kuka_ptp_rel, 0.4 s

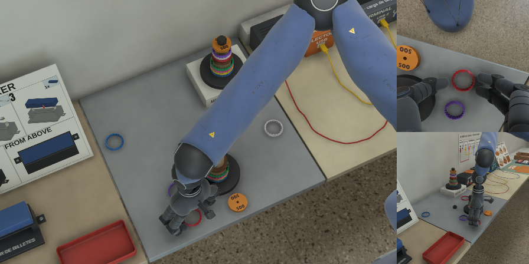R joints 113 2 -112 112 -61 13 110, 573 175 20, 0 1 -100, 0 100 1, 55, tips 0 -39 164, 15 38 166, -15 38 166. Torso joints 600. Base. Camera 46 493 1584, 40 -27 -88, -61 -79 -3

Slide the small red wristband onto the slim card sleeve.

PTP_REL {A1 -0.69, A2 -0.15, A3 -0.40, A4 -0.20, A5 0.13, A6 -0.72, A7 -0.16}
GRIP(56.2)
